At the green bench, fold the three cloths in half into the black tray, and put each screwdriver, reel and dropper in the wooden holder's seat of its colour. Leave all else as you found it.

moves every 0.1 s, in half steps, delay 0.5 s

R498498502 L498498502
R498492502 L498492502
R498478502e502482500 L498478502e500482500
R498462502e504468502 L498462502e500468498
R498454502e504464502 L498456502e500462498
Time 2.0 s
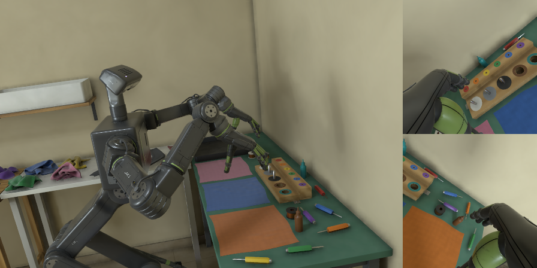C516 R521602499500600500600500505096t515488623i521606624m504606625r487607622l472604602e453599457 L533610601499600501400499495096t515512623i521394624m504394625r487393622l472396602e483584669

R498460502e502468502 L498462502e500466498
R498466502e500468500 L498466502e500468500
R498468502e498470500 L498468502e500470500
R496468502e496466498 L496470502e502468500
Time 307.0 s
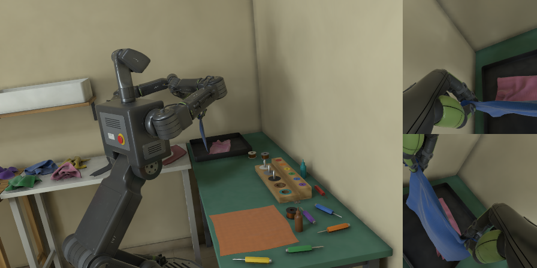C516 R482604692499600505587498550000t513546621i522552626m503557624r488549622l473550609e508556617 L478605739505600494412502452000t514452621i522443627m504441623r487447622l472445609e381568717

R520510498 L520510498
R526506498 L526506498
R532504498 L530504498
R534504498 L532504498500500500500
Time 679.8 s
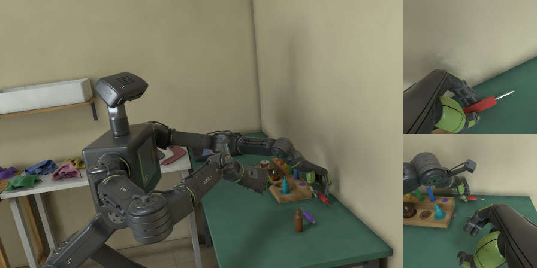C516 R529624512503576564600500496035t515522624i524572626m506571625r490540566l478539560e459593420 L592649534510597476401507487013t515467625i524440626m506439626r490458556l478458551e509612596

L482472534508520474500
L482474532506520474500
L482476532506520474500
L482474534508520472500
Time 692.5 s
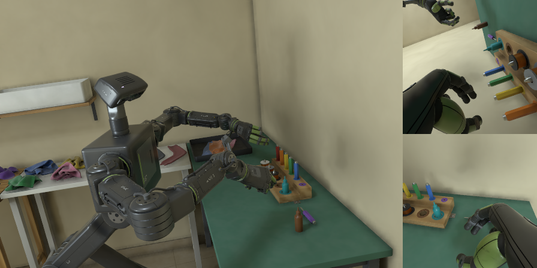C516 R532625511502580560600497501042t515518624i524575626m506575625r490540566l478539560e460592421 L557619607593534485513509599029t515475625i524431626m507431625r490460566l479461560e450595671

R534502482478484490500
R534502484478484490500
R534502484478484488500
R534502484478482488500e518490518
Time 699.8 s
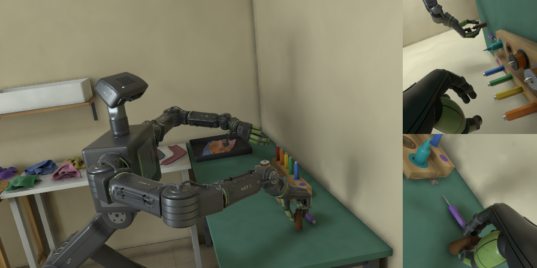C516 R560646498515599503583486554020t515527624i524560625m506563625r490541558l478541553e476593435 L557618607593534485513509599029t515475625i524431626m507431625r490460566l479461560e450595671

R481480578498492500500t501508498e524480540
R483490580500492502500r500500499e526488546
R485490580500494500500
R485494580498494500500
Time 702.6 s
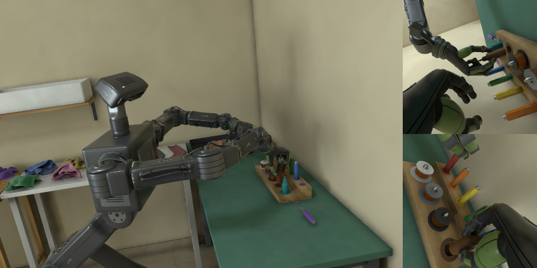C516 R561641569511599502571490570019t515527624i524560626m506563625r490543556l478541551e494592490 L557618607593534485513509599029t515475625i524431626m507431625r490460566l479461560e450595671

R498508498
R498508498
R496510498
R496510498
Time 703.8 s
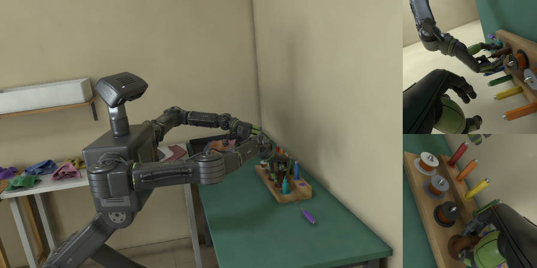C516 R561648569511599502571490570019t515527624i524560626m506563625r490543556l478541551e494596490 L557619607593534485513509599029t515475625i524431626m507431625r490460566l479461560e450595671

hold
Rt500504499i500498499m500498499
Rt500499500i500499500m500499500
Rt500498500i500502500m500502500
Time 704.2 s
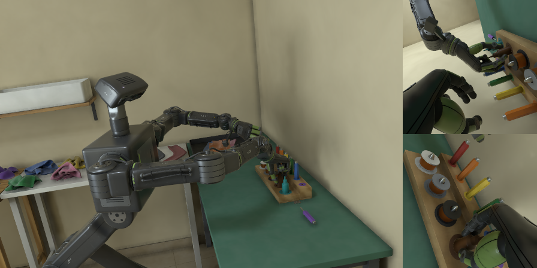C516 R561649569511599502571490570019t515527624i524560626m506563625r490543556l478541551e494596490 L557618607593534485513509599029t515475625i524431626m507431625r490460566l479461560e450595671

Rt500496500i500505500m500505500
Rt500492500i500513500m500510500r500499502l500500501
Rt500494500r500499504l501499504
Rt500499500i500507500l500499503
Rm500501500r500499506l501498505
hold
Rr500499505l501499504
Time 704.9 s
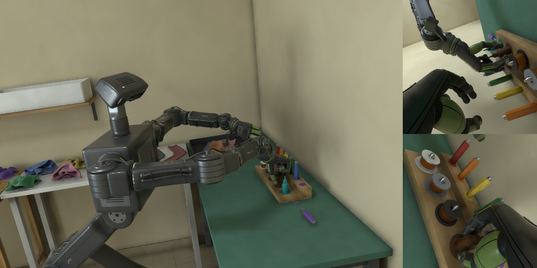C516 R561650569511599502571490570027t515523624i524564625m506566625r490542556l478541551e494596490 L557619607593534485513509599029t515475625i524431626m507431625r490460566l479461560e450595671

Ri500499500r500500502
Rr500500501
Rr500500501
hold
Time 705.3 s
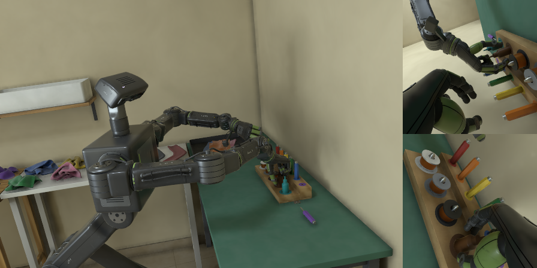C516 R561650569511599502571490570038t515521624i524573626m506573625r490541562l478539556e494596490 L557618607593534485513509599029t515475625i524431626m507431625r490460566l479461560e450595671

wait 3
R498488496
R496476496
R496458498
R494442498
R492432488502504502500
R492434482504506504500
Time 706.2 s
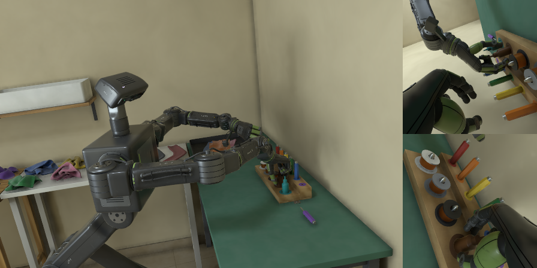C516 R561649569511599502571490570037t515521624i524572626m506573625r490540566l479539559e494596490 L557619607593534485513509599029t515475625i524431626m507431625r490460566l479461560e450595671

R494458486502504502500
R496486494
hold
hold
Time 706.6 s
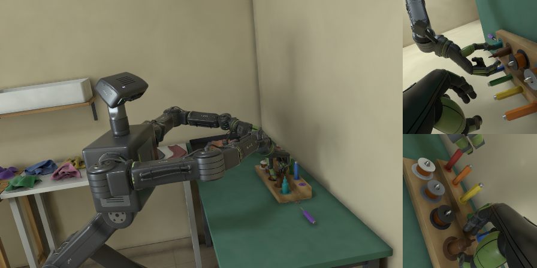C516 R561641569512599502571490570037t515521624i524572626m506573625r490540566l479539559e494592489 L557619607593534485513509599029t515475625i524431626m507431625r490460566l479461560e450595671

hold
hold
R494480472504510502500t500503500i500498500m500498500e498480476
R491466446508518506500t501512498i499493499m500494498r500500498l500501499
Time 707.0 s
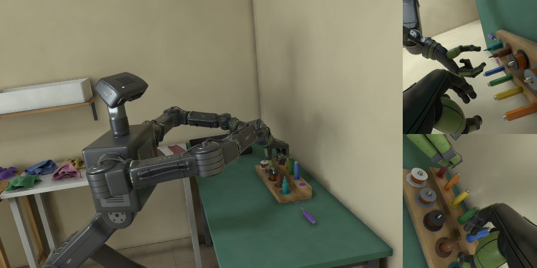C516 R560632567510599503573490568037t515521624i524572626m506573625r490540566l479539559e494587486 L557618607593534485513509599029t515475625i524431626m507431625r490460566l479461560e450595671

R495470428510522506500t500505499i499497499m500497499r500500499l501500500
R497484422510522508500t501513497i499493498m500493498r500500498l500500498
R505496418510522508500t499495501i500503500m500502501r500500501l500500501
R509504418510522508500i501504501
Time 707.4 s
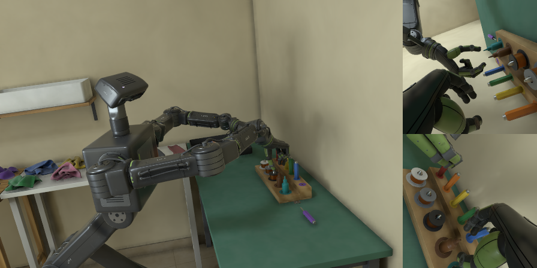C516 R559631565509599504575490566036t515522624i524572626m506572625r490540566l479539559e494586484 L557619607593534485513509599029t515475625i524431626m507431625r490460566l479461560e450595671

R513510416510522508500e485508444
R515512418510522506500e485506450
R517516420510522506500
R521522422510520506500
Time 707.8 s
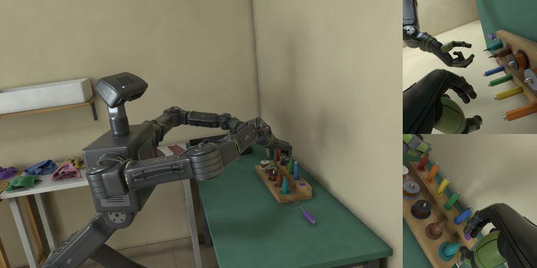C516 R559627551506599509584490554019t516532622i523565624m506566624r490540565l479539558e492583473 L557618607593534485513509599029t515475625i524431626m507431625r490460566l479461560e450595671

R525528424508520506500
R527532430508518506500
R527538438508516506500
R527544444506516504500
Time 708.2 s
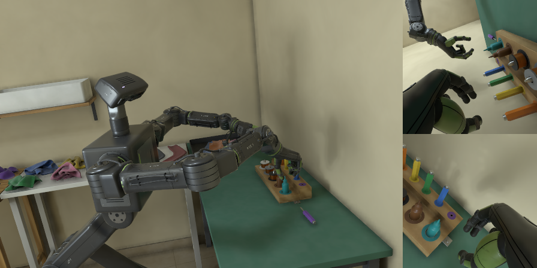C516 R563630533503599516592491538032t514524624i524570625m506570625r490540566l478539560e489585460 L557618607593534485513509599029t515475625i524431626m507431625r490460566l479461560e450595671

R522544454504512504500
R516542466504508502500e498518498
R508530482502506500500
R502518490
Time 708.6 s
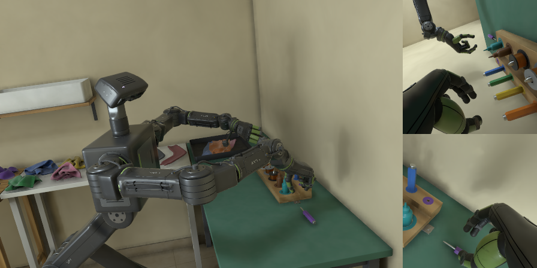C516 R569637517500597522597494523032t514524624i524570625m506570625r490540566l478539560e486591452 L557618607593534485513509599029t515475625i524431626m507431625r490460566l479461560e450595671

R500508496
R498500498500500500500
hold
hold
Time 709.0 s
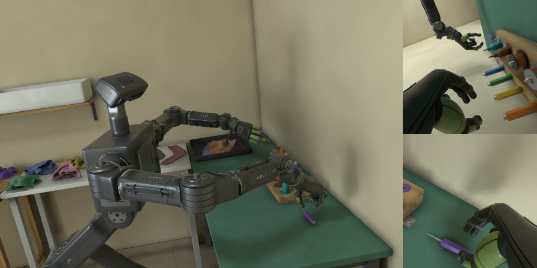C516 R573647508500597526599496515032t514524624i524570625m506570625r490540566l478539560e486596451 L557618607593534485513509599029t515475625i524431626m507431625r490460566l479461560e450595671

hold
R498498498
R498502498
R498506498
R498508498
R498508498
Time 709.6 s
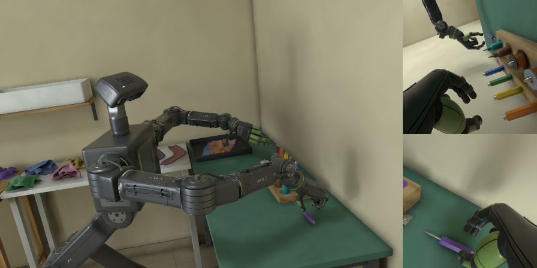C516 R574649508500597526599497514032t514524624i524570625m506570625r490540566l478539560e486597451 L557618607593534485513509599029t515475625i524431626m507431625r490460566l479461560e450595671

R498508496
R498508496
R500510496
R500510498
R498508498
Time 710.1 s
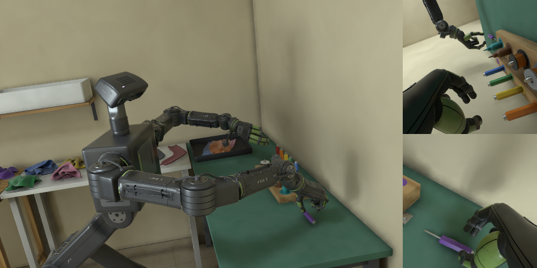C516 R574650508500597526599496514032t514524624i524570625m506570625r490540566l478539560e486598451 L557618607593534485513509599029t515475625i524431626m507431625r490460566l479461560e450595671

R498508498
R498508498
R498508498
R498510498
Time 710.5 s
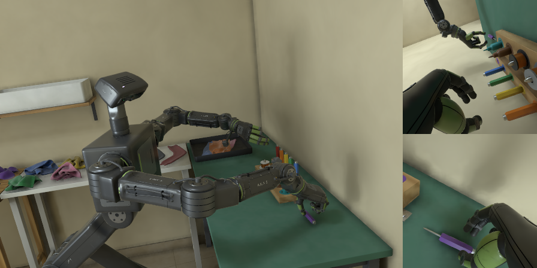C516 R574653507500597526599497514032t514524624i524570625m506570625r490540566l478539560e486599451 L557618607593534485513509599029t515475625i524431626m507431625r490460566l479461560e450595671

R498510500
R498508500
R498508498
R498508498
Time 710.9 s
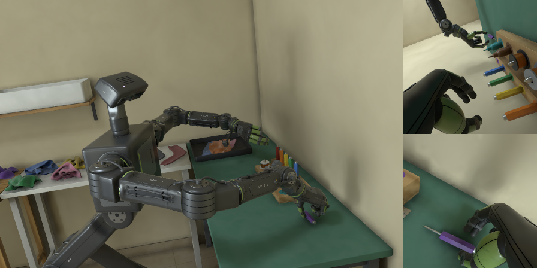C516 R574655507500597526599497514032t514524624i524570625m506570625r490540566l478539560e486601451 L557618607593534485513509599029t515475625i524431626m507431625r490460566l479461560e450595671

R498510498
R498508498
R498498498
Rt501499501m500500501
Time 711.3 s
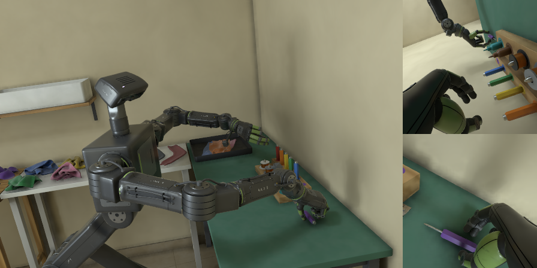C516 R574657507500597526599497514032t514524624i524570625m506570625r490540566l478539560e486602452 L557618607593534485513509599029t515475625i524431626m507431625r490460566l479461560e450595671

hold
hold
hold
hold
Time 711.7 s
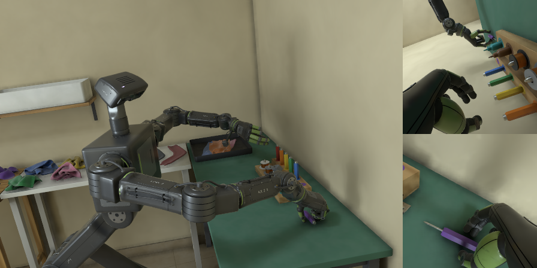C516 R574659507500597526599496514032t515524624i524570625m506570625r490540566l478539560e486603452 L556618607593534485513509599029t515475625i524431626m507431625r490460566l479461560e450595671

Rt500506500i500495500m500495500
hold
Rt500506500i500495500m500494500
Rt500505500i500495500m500494500
Rt500505499i500495500m500494499
Rt500505499i500495500m500493499
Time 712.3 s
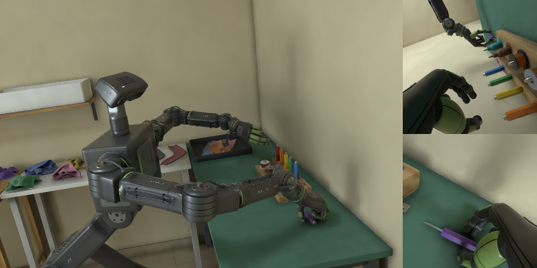C516 R574659507500597526599496514032t515523625i524570625m506570625r490540566l478539560e486603452 L557618607593534485513509599029t515475625i524431626m507431625r490460566l479461560e450595671

R496500498t500503500m500494500
Rt500503499i499498499m500498499
Rt500509497i499496498m499496497r500500498l501500498
Rt501514495i499494498m499494497r500500497
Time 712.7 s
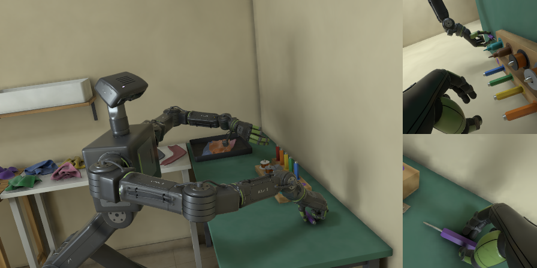C516 R574659507500597526599496514020t515530625i524564625m506566626r490540566l478539560e486603452 L557618607593534485513509599029t515475625i524431626m507431625r490460566l479461560e450595671

Rt501514495i499494498r500500497l501500497
Rt501513496r500500497
Ri499493498r500500497l501500498
Rm500493497r500500497l500500498
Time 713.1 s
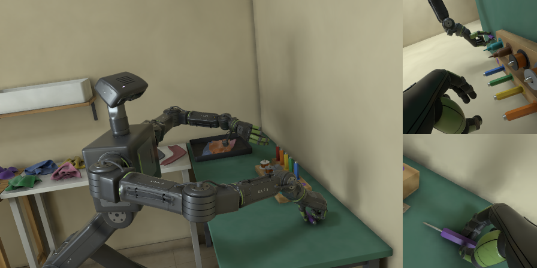C516 R574658507500597526599496514015t515532625i524561626m507562626r490540566l478539560e486603452 L557618607593534485513509599029t515475625i524431626m507431625r490460566l479461560e450595671

Rr500500497l500500498
R498498500
R498490500500498500500r500501497l500501498
R498480500500498498500
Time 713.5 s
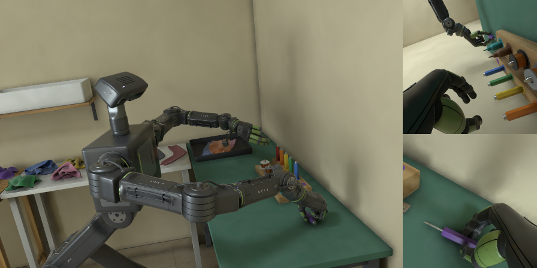C516 R574659507500597526599496514013t515534624i524561625m506562625r490540563l479539557e486603452 L557618607593534485513509599029t515475625i524431626m507431625r490460566l479461560e450595671

R498464500498496496500
R498452502494494492500m499494498r500501499l500501498
R498446506490490486500
R496450508486486484500
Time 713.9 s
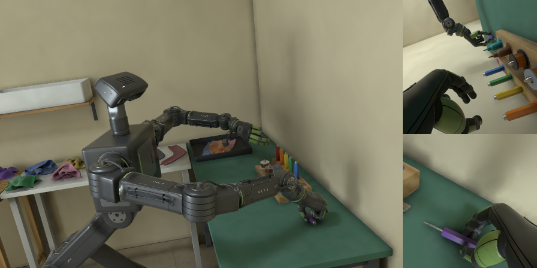C516 R574659507500597526599497514013t515533624i524561625m507562625r490540559l479539554e486603452 L557618607593534485513509599029t515475625i524431626m507431625r490460566l479461560e450595671

R496456510482482480500t502513496r499501499
R498462510480482478500
R498464510480482478500
R498464512480480478500e498476498
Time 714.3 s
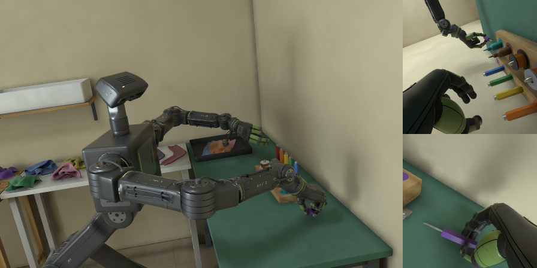C516 R574651508503597522598492518013t515533624i524561625m506562625r490541557l478541552e485600450 L557618607593534485513509599029t515475625i524431626m507431625r490460566l479461560e450595671

R496468514480480476500e498474498
R496472516480480476500e500484500
R496476520480480478500
R498476522480480478500
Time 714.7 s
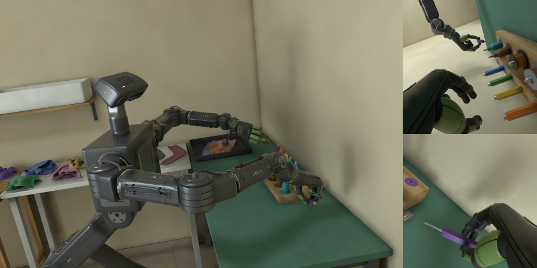C516 R574642510516598510593481532013t515533624i524561625m506562625r490542556l478541551e485595449 L557618607593534485513509599029t515475625i524431626m507431625r490460566l479461560e450595671

R498480522480480478500
R498480522480480476500
R498480520482480476500
R498480520480480478500
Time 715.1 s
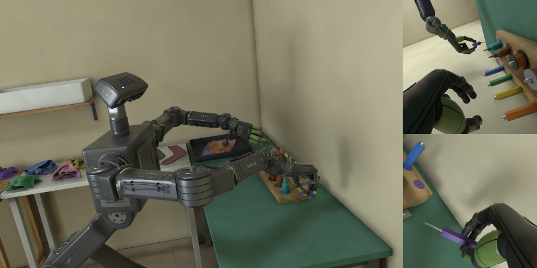C516 R575635513535594497581471552013t515533624i524561625m506562625r490542556l478541551e485590449 L557618607593534485513509599029t515475625i524431626m507431625r490460566l479461560e450595671

R498482520480482478500
R498482522480480476500
R498482522480480476500
R498482522480480478500
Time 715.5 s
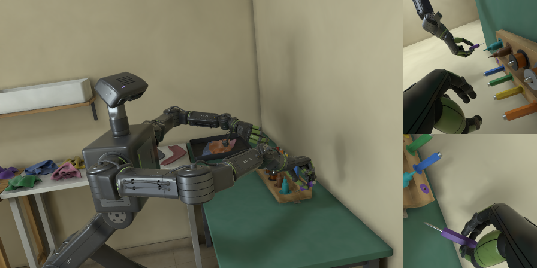C516 R575631518550586491568467566013t515533624i524561625m506562625r490542556l478541551e485589449 L557618607593534485513509599029t515475625i524431626m507431625r490460566l479461560e450595671

R498484524480480478500
R498486526480480476500
R498490528480480478500
R500492532482480478500
